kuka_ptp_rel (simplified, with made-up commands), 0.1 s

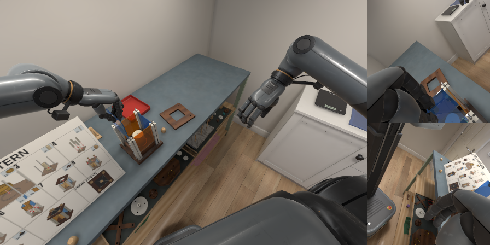R joints -17 81 27 113 124 -98 -78, 370 -401 243, -1 0 -100, -17 99 0, 64, tips 17 6 124, 27 87 125, 6 87 125, -16 87 121. L joints 102 75 -99 122 109 -33 -10, 529 73 264, 3 -4 -100, -38 92 -5, 0, tips 17 -40 123, 24 -54 125, 6 -53 124, -13 -51 121. Torso joints 740. Base. Camera 123 -27 642, 61 -23 -76, -35 -94 0

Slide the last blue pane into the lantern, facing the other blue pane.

R: PTP_REL {A1 -0.12, A2 -0.06, A3 0.17, A4 0.06, A5 -0.01, A6 -0.04, A7 0.01}
R: GRIP(64.1)
L: PTP_REL {A1 0.01, A2 -0.98, A3 -1.26, A4 -0.75, A5 0.52, A6 0.83, A7 -0.63}
L: SET_thumb({thumb_x 0.0, thumb_y 0.9, thumb_z 0.9})
L: SET_index({index_x 0.0, index_y 1.0, index_z -0.4})
